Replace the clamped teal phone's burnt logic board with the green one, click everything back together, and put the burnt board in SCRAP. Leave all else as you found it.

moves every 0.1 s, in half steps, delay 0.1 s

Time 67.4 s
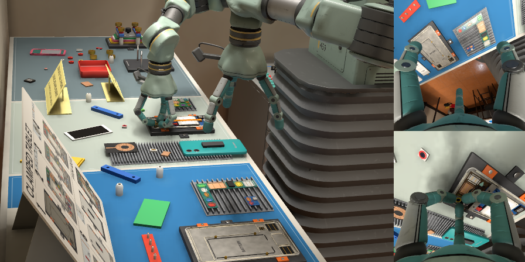C522 R483665656500600500597500524012t500486633i512507632m488507632e505589721 L526614552500600500478500598142t500582647i571459647m429459647e577557502

Rt500503498i496498498m503498498
Rt500508494i489493491m510494491
Rt500513489i483490484m517490484
Rt500515488i481489482m519489482
Rt500514490i483490485m517490485
Rt500512491i485491487m515492487
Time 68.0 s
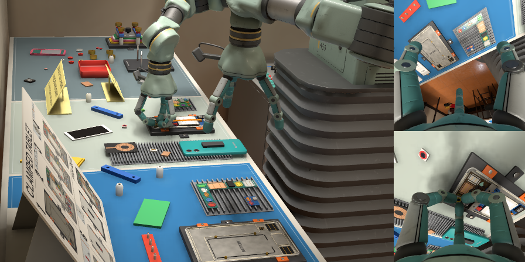C522 R483665656500600500597500524010t500487633i511507633m489506633e505589721 L526614552500600500478500598142t500582647i571459647m429459647e576557502

Rt500513490i483490485m516491485
Rt500514489i482489483m518490484
Rt500515488i481489482m519489482
hold
R503494501m519489483
R503492501
R503488501t500513490i483490485m517490485
R503484501t500514489i482489483m518490484
R502480499t500515488i481489482m519489482
R501484502t500511491i485491487m515492487
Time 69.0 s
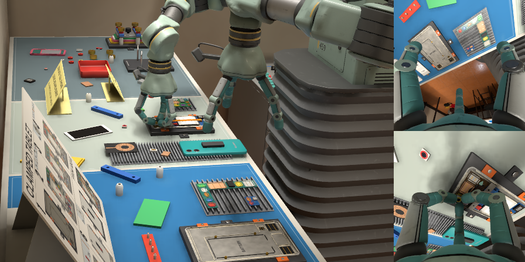C522 R483663656500600500597500524010t500487633i511506633m489506633e505588722 L526614552500600500478500598142t500582647i571459647m429459647e577557502

R500480500t500511492i486492488m514492488
R501474502
R503478501
R503486501
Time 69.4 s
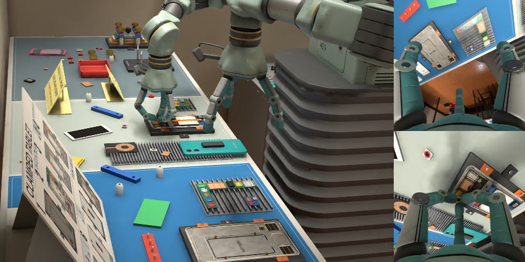C522 R483660656500600500597500524010t500487633i511507633m489506633e505586722 L526614552500600500478500598142t500582647i571459647m429459647e577557502

hold
hold
hold
R499498498500494500500
R497496493500488500500
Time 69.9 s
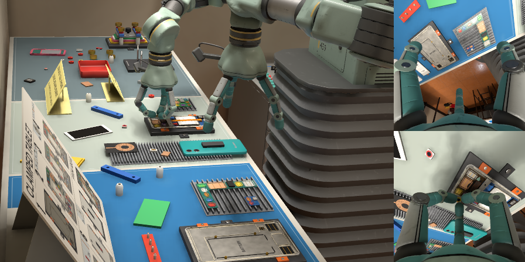C522 R483659656500600500597500524010t500487633i511506633m489506633e505585722 L526614552500600500478500598142t500582647i571459647m429459647e577557502

R491496473500482500500
R483496453500478500500
R474498426501478502500
R464496407501478502500
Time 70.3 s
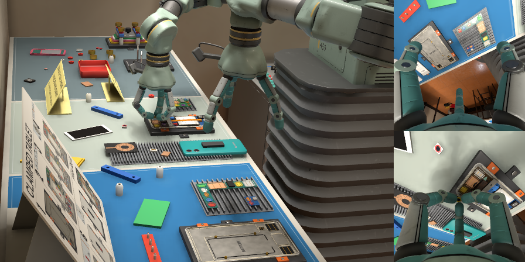C522 R481659652500600500594500533010t500487633i511507633m489506633e503585717 L526614552500600500478500598142t500582647i571459647m429459647e577557502

R460496391500478500500
R457496384500478500500
R456498382498478501500
R457498384499476503500t500512491i484491486m516491486
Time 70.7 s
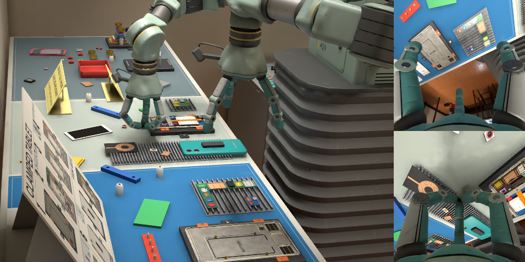C522 R474659634501600501589499546010t500487633i511506633m489506633e499585698 L526614551500600500478500598142t500582647i571459647m429459647e576557502

R461496393499476503500t500513490i482490484m517490484
R465498404499478503500t500515489i481489482m519489483
R473504429498478501500
R482514451498478501500t500513490i482490484m517490485
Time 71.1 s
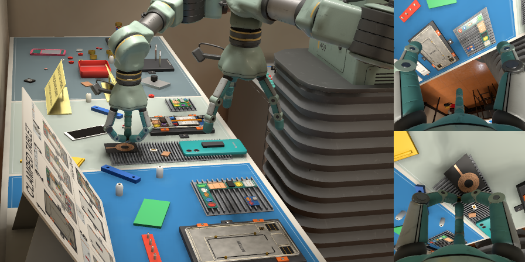C522 R466658613500600500581500559010t500487633i511506633m489506633e500585674 L526614551500600500478500598142t500582647i571459647m429459647e577557502

R491526478498480501500t500512491i484491486m515491486
R497534493499486503500t500511492i486492488m514492488
R501532502501492502500
R501524502t500508494i489494491m511494491
